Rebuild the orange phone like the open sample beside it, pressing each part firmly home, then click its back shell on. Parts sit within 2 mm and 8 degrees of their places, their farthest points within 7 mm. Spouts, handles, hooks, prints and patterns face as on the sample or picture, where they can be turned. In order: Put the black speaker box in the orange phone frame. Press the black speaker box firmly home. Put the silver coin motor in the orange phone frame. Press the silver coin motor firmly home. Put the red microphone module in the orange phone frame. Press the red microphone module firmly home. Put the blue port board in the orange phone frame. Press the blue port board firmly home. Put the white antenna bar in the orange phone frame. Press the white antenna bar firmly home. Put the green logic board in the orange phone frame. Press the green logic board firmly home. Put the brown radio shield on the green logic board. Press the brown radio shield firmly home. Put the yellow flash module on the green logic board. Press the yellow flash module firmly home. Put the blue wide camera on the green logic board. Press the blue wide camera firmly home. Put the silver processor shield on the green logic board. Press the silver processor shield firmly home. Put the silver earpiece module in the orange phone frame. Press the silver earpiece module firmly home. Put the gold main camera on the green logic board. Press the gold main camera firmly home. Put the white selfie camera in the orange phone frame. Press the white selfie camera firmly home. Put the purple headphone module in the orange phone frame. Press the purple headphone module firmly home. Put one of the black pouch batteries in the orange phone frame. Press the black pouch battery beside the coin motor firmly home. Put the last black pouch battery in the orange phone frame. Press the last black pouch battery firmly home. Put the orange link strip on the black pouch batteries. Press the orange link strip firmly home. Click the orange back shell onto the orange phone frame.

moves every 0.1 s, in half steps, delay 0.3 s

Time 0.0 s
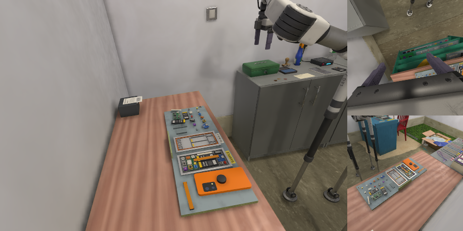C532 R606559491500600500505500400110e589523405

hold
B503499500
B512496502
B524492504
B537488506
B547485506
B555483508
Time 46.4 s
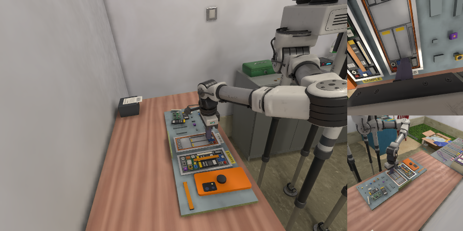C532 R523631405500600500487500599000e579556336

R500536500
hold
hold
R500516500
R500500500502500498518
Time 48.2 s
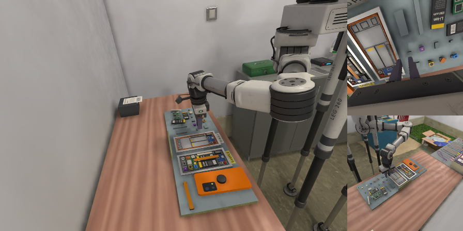C532 R513625422500600500495500600018e559555345

R451500592500514500500
R450500590500512502500
R450500590500512502500
R452500588502512500500e445514581
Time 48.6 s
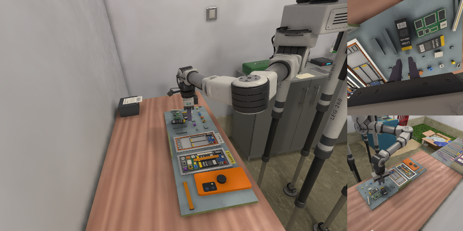C532 R503625441500600500504500600018e540556359

R455500581502512500500
R461502568500510502500
R470500555500508502500
R479502539
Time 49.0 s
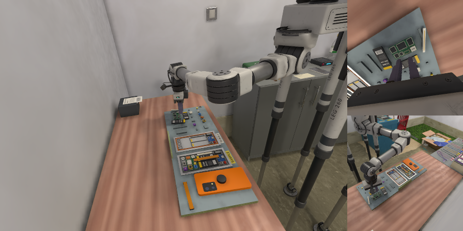C532 R493625460500600500513500599018e527558376

R485504524500504500500
R492506511
hold
R500502500
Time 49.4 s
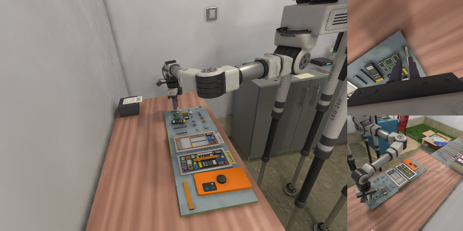C532 R487625472500600500519500598018e521559388

hold
hold
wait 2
R500506500500504500500
R500512500500506500500
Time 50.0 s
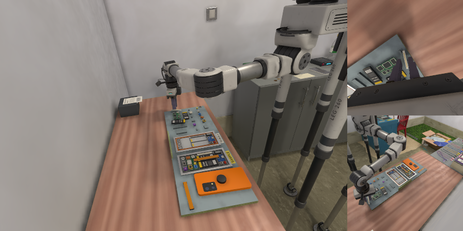C532 R486626473500600500520500598018e520559389

R500516502500506500500
R500514500
R502512500
R500508500
hold
